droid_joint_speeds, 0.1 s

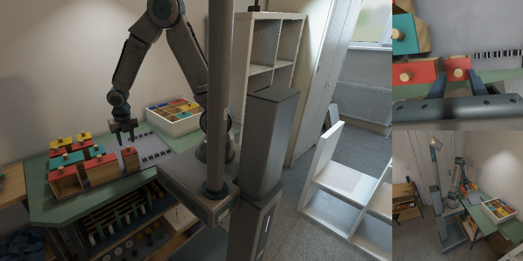R joints -39 19 -1 129 -14 27 60, 390 227 162, 16 -2 -99, -16 -99 0, 42. Torso joints 611. Base. Camera -382 501 617, 65 -59 -48, -68 -74 -2

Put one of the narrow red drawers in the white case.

[-0.04, 0.16, -0.06, 0.07, -0.07, -0.23, 0.08, 0.61, 0.000, 0.000, 0.000, 0.00]
